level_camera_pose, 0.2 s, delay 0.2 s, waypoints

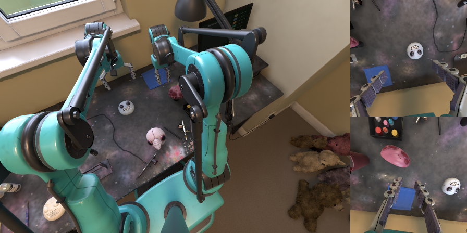R -62 622 556, 1 100 0, -89 1 -46, 36. L -266 577 495, 0 100 0, -85 0 -53, 116. Camera 787, 0 88 47, 100 0 0
R484655389501600500411501454036 L434644374500600500415500447116

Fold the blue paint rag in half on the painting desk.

R466670406500600501411500455037
